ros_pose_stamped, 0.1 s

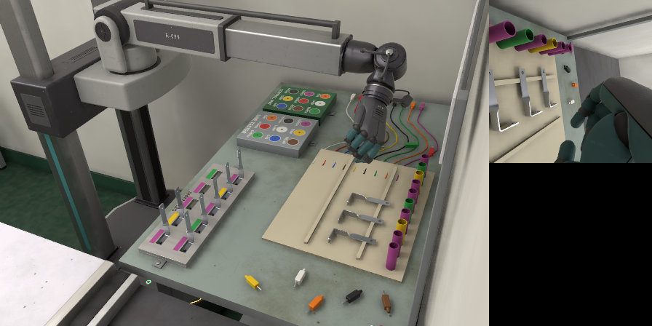R 773 -169 922, -49 -27 -83, 46 -89 1, 4, tips 17 31 104, 18 65 105, 6 36 86, -9 31 78, -18 32 70. Base. Camera 972 -1009 1517, -40 71 -57, 89 44 -7
pose: {position: {x: 0.7727, y: -0.1686, z: 0.9222}, orientation: {x: 0.929, y: 0.226, z: -0.283, w: 0.076}}
gripper: {position: 0.0044}
thumb: {thumb_x: 0.0175, thumb_y: 0.0309, thumb_z: 0.1037}
index: {index_x: 0.0180, index_y: 0.0646, index_z: 0.1048}
middle: {middle_x: 0.0059, middle_y: 0.0360, middle_z: 0.0864}
ring: {ring_x: -0.0085, ring_y: 0.0311, ring_z: 0.0783}
little: {little_x: -0.0182, little_y: 0.0321, little_z: 0.0702}
base: {forward: 0.0000, left: 0.0000, turn_left: 0.000}

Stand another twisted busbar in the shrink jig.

pose: {position: {x: 0.7742, y: -0.1683, z: 0.9096}, orientation: {x: 0.926, y: 0.225, z: -0.292, w: 0.080}}
gripper: {position: 0.0045}
thumb: {thumb_x: 0.0175, thumb_y: 0.0306, thumb_z: 0.1038}
index: {index_x: 0.0176, index_y: 0.0650, index_z: 0.1045}
middle: {middle_x: 0.0058, middle_y: 0.0363, middle_z: 0.0868}
ring: {ring_x: -0.0086, ring_y: 0.0309, ring_z: 0.0778}
little: {little_x: -0.0173, little_y: 0.0322, little_z: 0.0701}
base: {forward: 0.0001, left: 0.0000, turn_left: 0.000}
